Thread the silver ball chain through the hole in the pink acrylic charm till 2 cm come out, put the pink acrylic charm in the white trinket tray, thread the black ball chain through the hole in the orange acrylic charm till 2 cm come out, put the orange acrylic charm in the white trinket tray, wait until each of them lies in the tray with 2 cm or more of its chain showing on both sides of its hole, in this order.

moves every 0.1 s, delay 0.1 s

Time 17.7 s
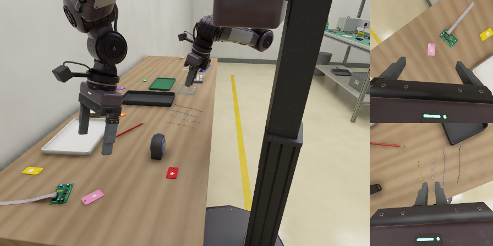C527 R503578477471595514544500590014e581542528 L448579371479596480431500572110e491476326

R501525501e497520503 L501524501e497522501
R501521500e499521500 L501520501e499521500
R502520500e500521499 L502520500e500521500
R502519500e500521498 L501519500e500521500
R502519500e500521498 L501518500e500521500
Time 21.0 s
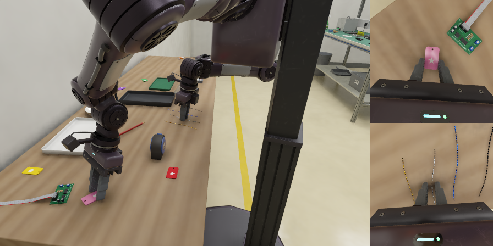C527 R499614478488599507548500588014e586568510 L444613368478595479430500572030e486501328

hold
hold
R501500500500500500497
hold
R501500500500500500497
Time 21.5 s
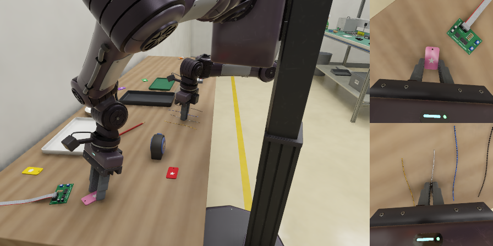C527 R499614479488599507548500588005e586568510 L444613368478595479430500572030e486501328

hold
R501500500500500500505
hold
hold
hold
hold
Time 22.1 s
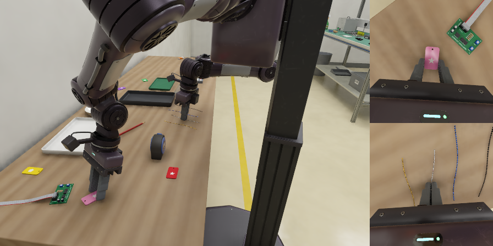C527 R499614478488599507548500588002e586568510 L444613368478595479430500572030e486501328

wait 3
R500501501
hold
hold
R500497502501499501500 L500498501
R499493502501499502500 L500493502500502500500
R497484501501498504500 L498485504500507499500
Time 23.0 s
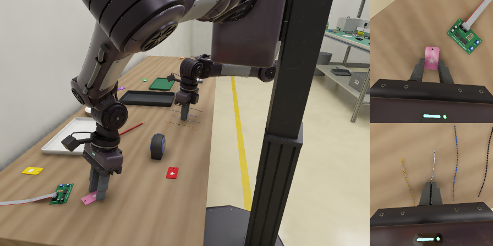C527 R499613479487599507547499588002e586568510 L444613368478595479430500572030e486501328

R496475500502497506500 L497479508500513499500
R493467500503495509500 L495476513501520499500
R490463501504493511500 L493476516501525498500
R486462501504491512500 L490479520501526497500
R483464500504490512500 L488484523501526497500
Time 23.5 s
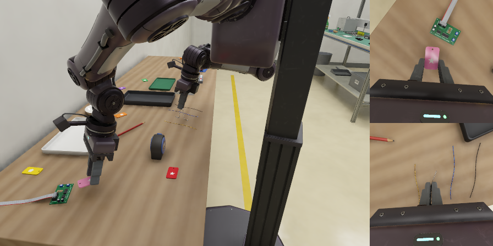C527 R494597479471595510538501592002e582568516 L441602374475596488459501591030e490498326

R478470498503489511500 L486490527500526496500
R475477497502488510500 L485494530500525495500
R472484496501486509500 L484498533500524494500
R470489495500485508500 L484499533501524494500e471510518
R468493495500484508500 L484499534501524494500e470507520
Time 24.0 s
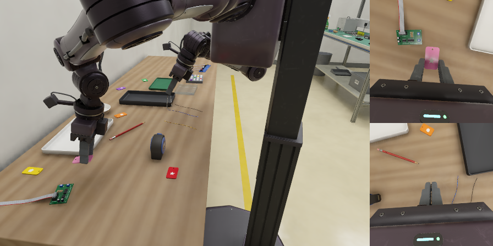C527 R482584477453588506518502598002e575570517 L433598388481598498501502600030e482502331

R468494495499484508500 L484499533501524495500
R468495495499484508500 L485499534502524495500
R468494495500485509500 L486499533503524496500
R468495495500485509500 L485499533504524497500
R468496495500485508500 L485499534504525497500
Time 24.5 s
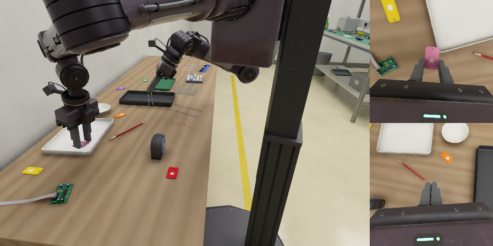C527 R463581474441580491488503599002e566571515 L424598406492599508546496589030e467506342

R467497495499484507500 L485498533504525497500
R467498496498484505500e472501488 L485498533505524498500
R468499496497484504500e468499486 L486499533506524498500
R468499496496483503500 L486499532507524499500
R468499497495483504500 L486498532507524500500
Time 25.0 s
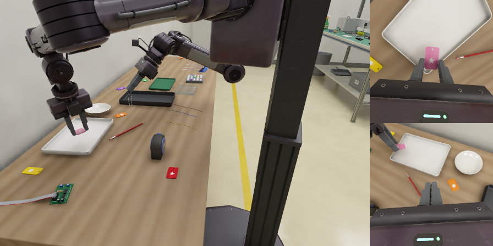C527 R445580471438573470459502591002e551570513 L415598425504598518581486558030e456508357

R468499497495483505500 L486499532507524500500
R469500497495484505500e467488505 L487502531507523501500
R469499497495485506500e467486503 L488506529508522501500
R468499496495485507500e467483504 L489511526508522502500
R468499496495485508500e466479510 L490514523508521503500
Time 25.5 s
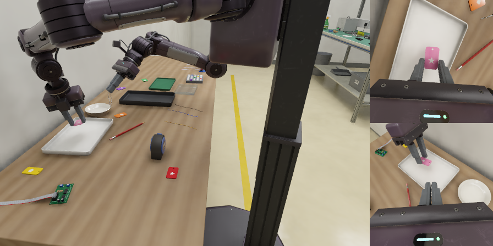C527 R424580469447563443430505571002e529563516 L406600443515595528598481510030e448510378

R471500496495487508500e467477513 L493513519507516503500
R474501495495490507500e469476512 L496509514505511502500
R479502491497493505500e473477507 L499503507503506502500
R483502487498496504500e478481502
R488503485499498502500e482485500 L502499499
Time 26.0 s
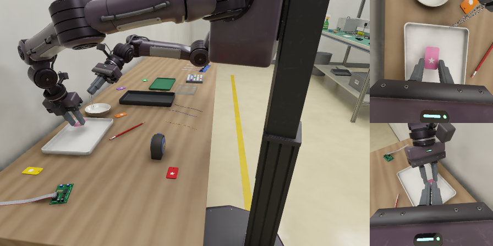C527 R410581466453552429417501556002e517553521 L402605451519592533598485486030e446512386

R492504486e486487499
R494504490e489490498
R496503493e492492498
R499501496
R500499498
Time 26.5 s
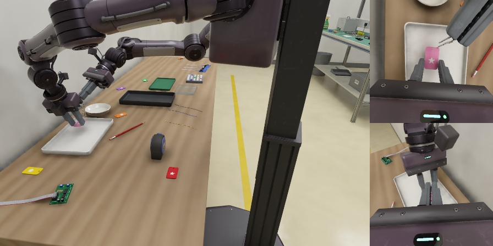C527 R404583459454551428416500554002e511548520 L402605450519592533598485486030e446512386

hold
hold
hold
hold
hold
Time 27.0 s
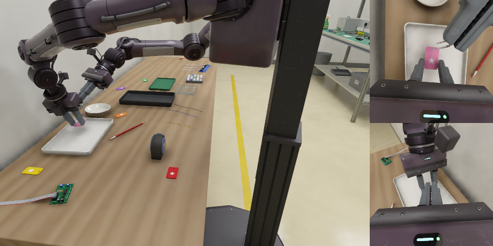C527 R404583458454551428416500554002e510547520 L402605450519592533598485486030e446512386

R503498501 L503499500
hold
hold
L502498501
hold
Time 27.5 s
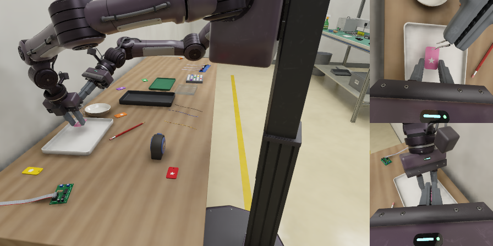C527 R404583458453551428416500554002e511548520 L402605450519592533598485486030e446512386

hold
hold
hold
hold
hold
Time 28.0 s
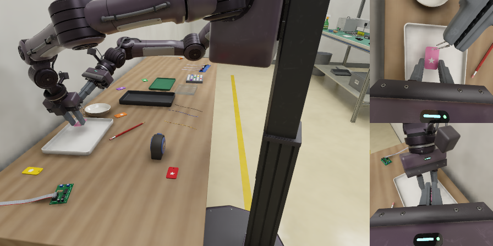C527 R404583458453551428416500554002e511548520 L402605451519592533598485486030e446512386

hold
hold
hold
hold
hold
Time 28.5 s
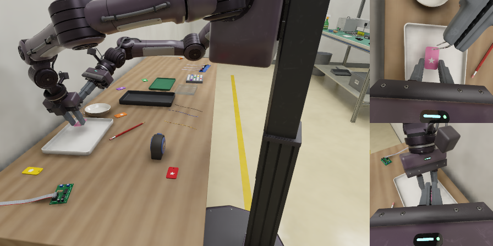C527 R404583458453551428416500554002e511548520 L402605451519592533598485486030e446512386

hold
hold
hold
hold
hold
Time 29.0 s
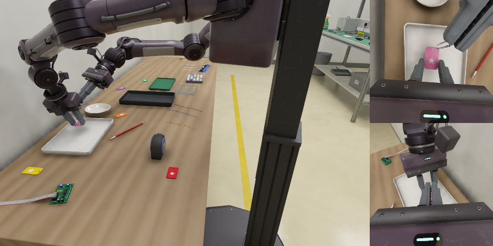C527 R404583458453551428416500554002e511548520 L402605451519592533598485486030e446512386

hold
hold
hold
hold
hold
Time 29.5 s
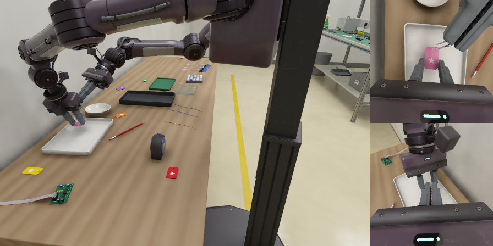C527 R404583458453551428416500554002e511548520 L402605451519592533598485486030e446512386

hold
hold
hold
hold
hold
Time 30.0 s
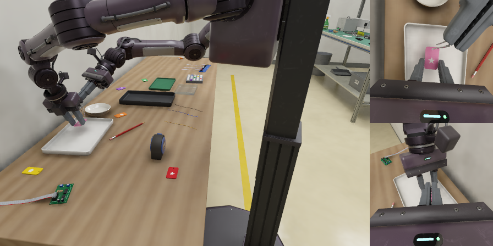C527 R404583458453551428416500554002e511548520 L402605451519592533598485486030e446512386

hold
hold
hold
hold
hold
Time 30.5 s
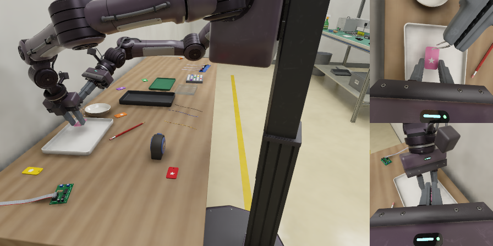C527 R404583458453551428416500554002e511548520 L402605451519592533598485486030e446512386

hold
hold
hold
hold
hold
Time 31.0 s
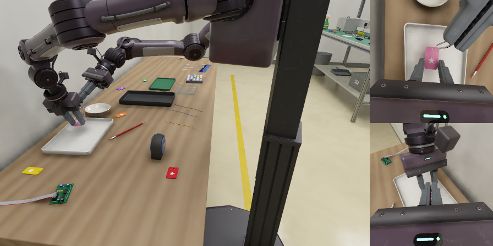C527 R404583458453551428416500554002e511548520 L402605451519592533598485486030e446512386

hold
hold
hold
hold
hold
hold
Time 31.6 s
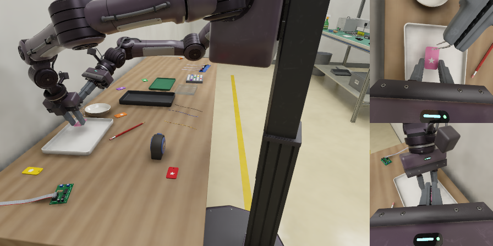C527 R404583458453551428416500554002e511548520 L402605451519592533598485486030e446512386

hold
hold
hold
hold
hold
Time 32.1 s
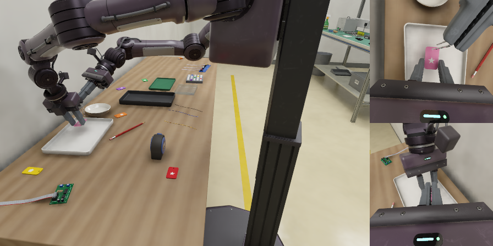C527 R404583458453551428416500554002e511548520 L402605451519592533598485486030e446512386

L503499500
L504499500
L504498500
L503497500
L502496500
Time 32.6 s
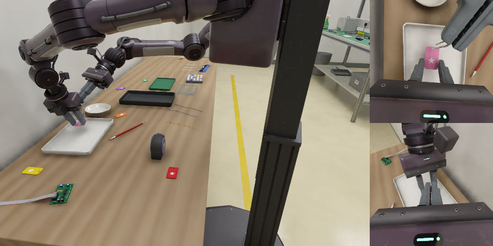C527 R404583458453551428416500554002e511548520 L403605450519592533598485486030e446512385

L502496500
L502496500
L501496500
L501496500
L502496500
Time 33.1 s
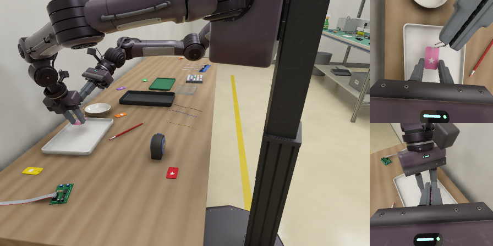C527 R404583458453551428416500554002e511548520 L403604450519592534598485486030e446512385

L502496501
L501496501
L501496500
L501496500
L501495500
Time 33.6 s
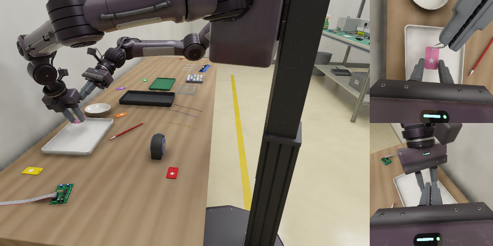C527 R404583458453551428416500554002e511548520 L403602450519592533598485486030e446511385

L501495501
L502496501
L502496500
L501496500
L501496500500500499500
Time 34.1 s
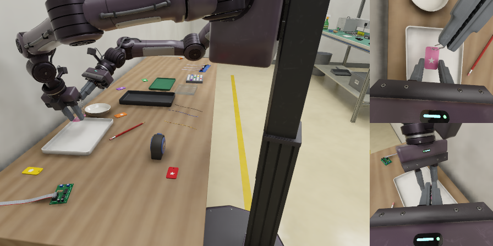C527 R404583458453551428416500554002e511548520 L402600450519592533598485486030e446510384

R502500501 L503496500
R502502501 L504495500
R502505500
R502508500
R502511500 L502500500
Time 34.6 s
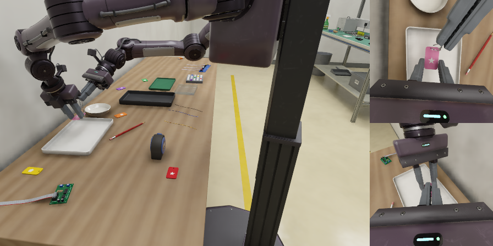C527 R404585458453551428416500554002e511548520 L402599450519592533598484486030e446509384

R503513501e497495503 L502502501
R503513502e496493506 L502503501
R502513503e496493505 L502503500
R503512503e496495502 L502503500
R503510502e497496500 L502503500
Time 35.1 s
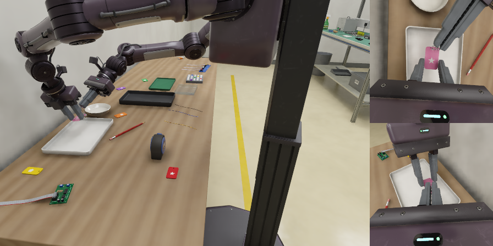C527 R404592459454551428416500554002e510547522 L402600450519592533598484486030e446510385

R503508501e496496500
R503505501e496496500 L502500500
R502501502e497496499
Re497496498
hold
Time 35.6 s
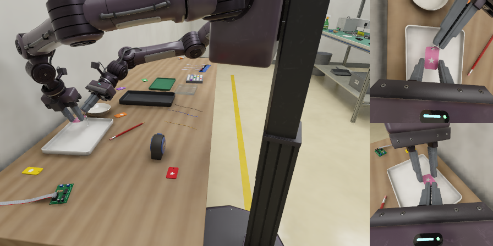C527 R405596459453551428416500554002e510546523 L402601450520592533598484486030e446510385

R502499500
hold
hold
hold
hold
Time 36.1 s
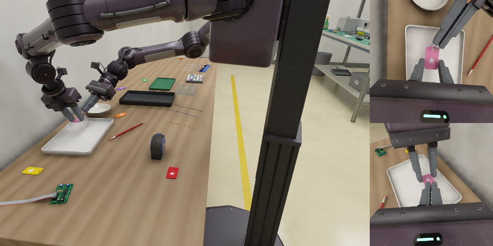C527 R405596459453551428416500554002e510546523 L402601450520592533598484486030e446510385

hold
hold
hold
hold
hold
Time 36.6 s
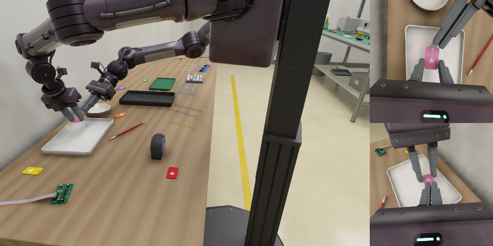C527 R405596459453551428416500554002e510546523 L402601450520592533598484486030e446510385

hold
hold
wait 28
R502498500
R502495500
R502491500e497495503
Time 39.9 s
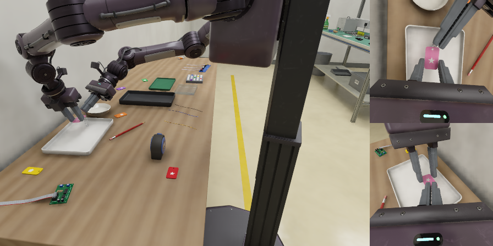C527 R405596459454551428416500554002e510546523 L402601450520592533598484486030e446510385

R501486499e496492507
R500482499
R500481499
R501483499
R502485499
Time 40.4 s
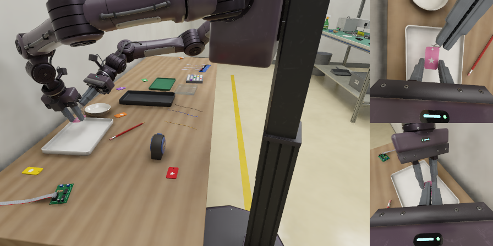C527 R404587459453551428416500554002e510544526 L402601450520592533598484486030e446510385

R502487500
R501490500 L502501501
R501493500 L502502501
L502504500
L502504500
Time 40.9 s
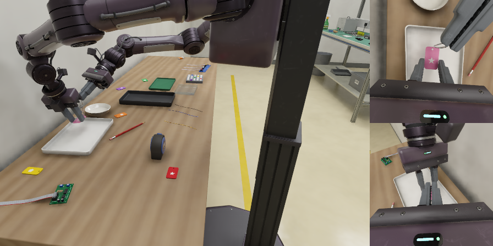C527 R404583458453551428416500554002e509543527 L402602451520592533598484486030e446511386

L502505500
L501505501
L502504501
L502502500
L502501500
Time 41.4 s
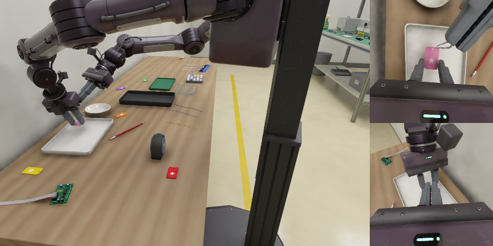C527 R404583458453551428416500554002e509543527 L402605451520592534598484486030e446512387

hold
hold
hold
hold
hold
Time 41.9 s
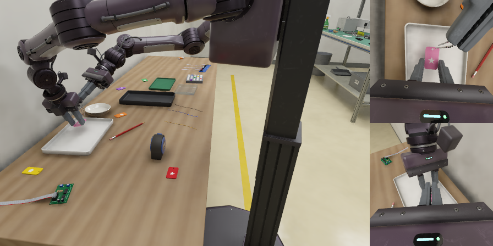C527 R404583458453551428416500554002e510543527 L402605451520592533598484486030e446512387

hold
hold
hold
hold
hold
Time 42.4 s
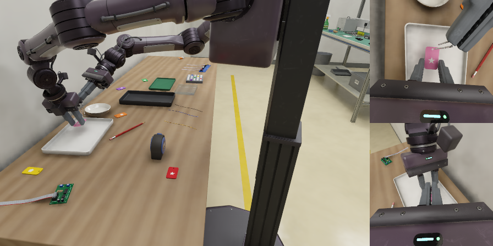C527 R404583458453551428416500554002e510543527 L402605451520592533598484486030e446512387

hold
hold
hold
hold
hold
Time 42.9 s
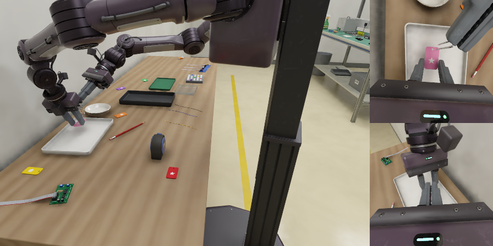C527 R404583458453551428416500554002e509543527 L402605451519592533598484486030e446512387

hold
hold
hold
hold
hold
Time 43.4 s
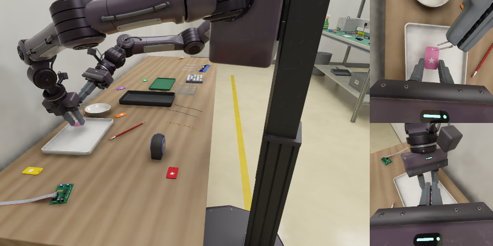C527 R404583458453551428416500554002e509543527 L402605451519592533598484486030e446512387

hold
hold
hold
hold
hold
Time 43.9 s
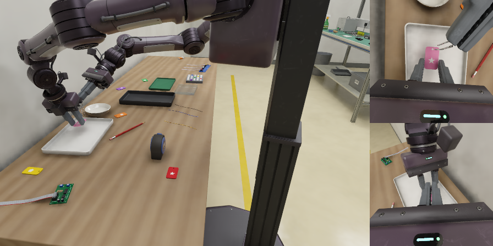C527 R404583458453551428416500554002e510543527 L402605451520592533598484486030e446512387

hold
hold
hold
hold
hold
